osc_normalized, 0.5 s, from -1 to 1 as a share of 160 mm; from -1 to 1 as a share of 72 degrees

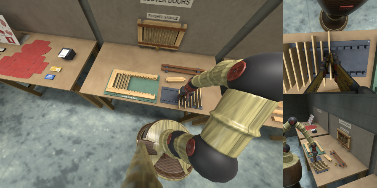R 409 -85 40, 0 0 -100, 0 100 0, 5. Base. Head 11 66. Camera 34 202 847, 40 8 -91, 19 -98 0

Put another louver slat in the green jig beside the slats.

[0.006, 0.026, 0.242, 0.006, 0.000, 0.000, 1.00, 0.000, 0.000, 0.000, 0.000, 0.000]
